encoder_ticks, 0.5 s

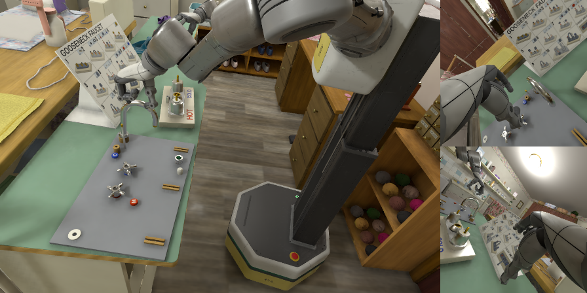R joints 59 66 -87 87 22 31 51, 698 -209 1031, 27 55 -79, 35 70 62, 104, tips 9 -10 133, 25 112 135, 6 113 135, -11 113 131. L joints 95 87 -123 125 34 -38 90, 597 364 1050, 0 -1 -100, -100 0 0, 23, tips 15 -23 122, 17 -78 123, 7 -47 80, -11 -44 71. Torso joints 814. Base. Camera 265 935 1479, 11 -75 -66, -96 -25 12
2718,2797,1055,3038,2293,2403,2634,104,9,-10,133,25,112,135,6,113,135,-11,113,131,3124,3035,649,3473,2441,1612,3071,23,15,-23,122,17,-78,123,7,-47,80,-11,-44,71,814,0,0,2048

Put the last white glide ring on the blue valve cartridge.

2719,2796,1054,3038,2292,2403,2634,104,9,-10,133,25,112,135,7,113,135,-11,113,131,3054,3101,644,3305,2512,1760,2941,24,15,-23,122,17,-78,123,7,-47,80,-11,-44,70,814,0,0,2048
